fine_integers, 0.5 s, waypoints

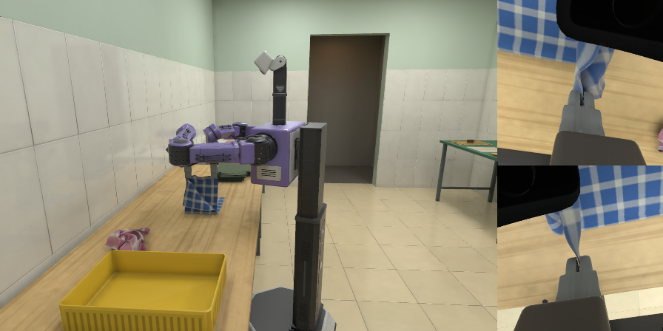R 358 63 193, -1 0 -100, 30 -96 0, 2. L 481 103 194, 0 0 -100, -30 95 0, 2. Base. Camera -349 1407 616, 35 -90 -24, -93 -36 -1
35798,6318,19327,-31055,-4706,97,195,48059,10282,19397,-4744,31025,14,194,0,0,0

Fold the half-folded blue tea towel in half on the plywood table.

38236,-1775,13721,-31047,-4701,103,322,50690,2048,13802,-4734,31017,12,0,-1,0,-4
